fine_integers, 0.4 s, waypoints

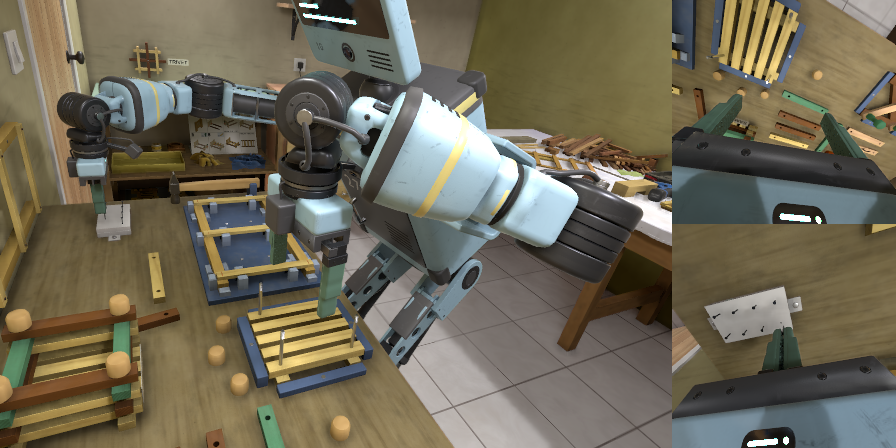R 660 -265 70, 0 0 -100, 17 98 0, 3. L 500 329 209, 0 0 -100, 0 100 0, 110. Base. Camera 728 687 505, -54 -71 -45, -82 56 11
66038,-26511,6991,-2729,-31293,-32,250,50005,32884,20933,-31,31371,0,11000,0,0,0

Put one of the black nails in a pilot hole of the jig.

59643,-13548,9283,-2710,-31171,-37,0,49993,32899,20932,-31,31370,-2,11000,8,15,1
